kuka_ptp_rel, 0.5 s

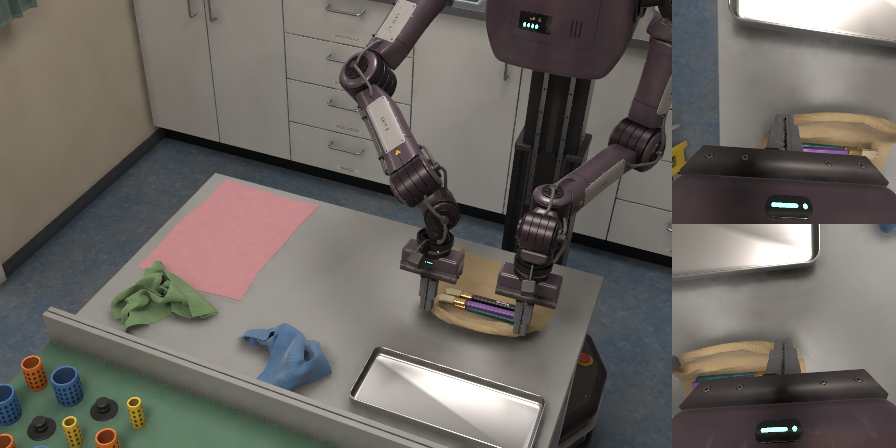R joints 50 21 -69 69 -69 -41 121, 528 -93 897, 16 0 -99, 0 -100 0, 1. L joints 9 -3 -22 82 22 -82 2, 512 89 889, 16 0 -99, 4 -100 1, 2. Torso joints 900. Base. Camera 1717 273 2069, -71 -33 -62, -42 91 -1

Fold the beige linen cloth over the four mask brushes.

R: PTP_REL {A1 -4.40, A2 8.96, A3 -1.75, A4 19.94, A5 5.65, A6 -9.31, A7 5.24}
R: GRIP(0.0)
L: PTP_REL {A1 -8.23, A2 6.16, A3 -6.14, A4 12.65, A5 3.48, A6 6.14, A7 1.48}
L: GRIP(0.7)
